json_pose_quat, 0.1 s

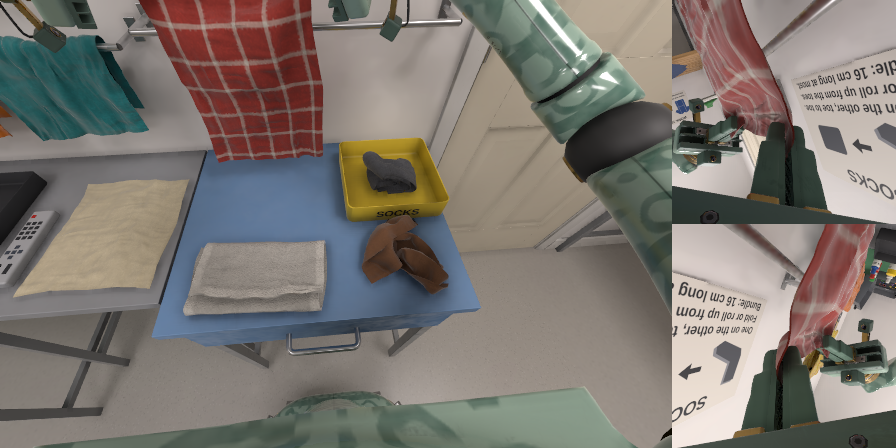R 652 17 1190, 45 87 -20, -79 28 -54, 2. L 657 207 1189, 46 -86 -20, 78 29 55, 2. Base. Head -5 55. Camera 172 -6 1282, 57 -5 -82, -9 -100 0
{"right": {"position": [0.652, 0.017, 1.190], "rotation": [0.612, -0.578, 0.516, 0.159], "gripper": 0.002}, "left": {"position": [0.657, 0.207, 1.189], "rotation": [0.613, 0.577, 0.518, -0.152], "gripper": 0.002}, "base": [0.000, 0.000, 0.000], "head": [-0.087, 0.961]}

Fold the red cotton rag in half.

{"right": {"position": [0.674, 0.017, 1.185], "rotation": [0.611, -0.571, 0.524, 0.163], "gripper": 0.000}, "left": {"position": [0.678, 0.210, 1.183], "rotation": [0.610, 0.569, 0.528, -0.156], "gripper": 0.000}}
